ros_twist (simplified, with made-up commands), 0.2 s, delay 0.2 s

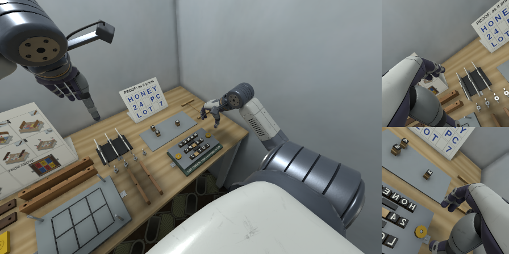R 425 -439 998, 0 0 -100, 100 -2 0, 61, tips 15 9 125, 24 84 126, 6 85 125, -10 40 66, -21 39 60. L 519 -47 1245, 0 0 -100, -100 0 0, 96, tips 15 12 123, 21 -106 124, 4 -106 125, -13 -107 122, -28 -104 102. Camera 110 -52 1489, 51 -44 -74, -65 -76 0

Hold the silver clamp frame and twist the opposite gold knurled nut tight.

finished: true
